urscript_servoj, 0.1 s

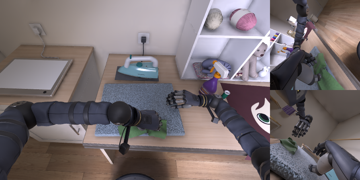R joints 26 37 -31 61 140 -85 -112, 495 -188 807, 9 82 -56, -8 57 82, 40, tips 15 19 124, 21 74 125, 4 74 125, -13 75 122, -27 77 110. L joints 58 27 -87 122 43 -58 0, 364 -59 827, 28 -1 -96, 3 100 0, 36, tips 16 -21 124, 21 -73 125, 4 -72 125, -13 -73 122, -28 -76 109. Torso joints 661. Base. Head 0 50. Camera 127 0 1368, 64 0 -77, 0 -100 0
servoj([0.4569, 0.6467, -0.5478, 1.0671, 2.4414, -1.4865, -1.9592]) # right
rq_move(148) # right
set_thumb([0.015, 0.019, 0.124]) # right
set_index([0.021, 0.074, 0.125]) # right
set_middle([0.004, 0.074, 0.125]) # right
set_ring([-0.013, 0.075, 0.122]) # right
set_little([-0.027, 0.077, 0.110]) # right
servoj([1.0063, 0.4751, -1.5161, 2.1355, 0.7559, -1.0103, -0.0041]) # left
rq_move(158) # left
set_thumb([0.016, -0.021, 0.124]) # left
set_index([0.021, -0.073, 0.125]) # left
set_middle([0.004, -0.072, 0.125]) # left
set_ring([-0.013, -0.073, 0.122]) # left
set_little([-0.028, -0.076, 0.109]) # left
set_torso([0.661])
set_base([0.000, 0.000, 0.0000])
set_head([-0.0001, 0.8743])

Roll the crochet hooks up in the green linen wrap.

set_thumb([0.015, 0.019, 0.125]) # right
set_middle([0.004, 0.075, 0.125]) # right
set_ring([-0.013, 0.076, 0.122]) # right
servoj([0.9952, 0.4753, -1.5213, 2.1296, 0.7436, -1.0029, -0.0053]) # left
rq_move(164) # left
set_thumb([0.016, -0.023, 0.124]) # left
set_index([0.021, -0.072, 0.125]) # left
set_middle([0.004, -0.071, 0.125]) # left
set_ring([-0.013, -0.071, 0.122]) # left
set_little([-0.028, -0.074, 0.109]) # left
set_base([0.000, 0.000, -0.0001])
set_head([-0.0001, 0.8721])
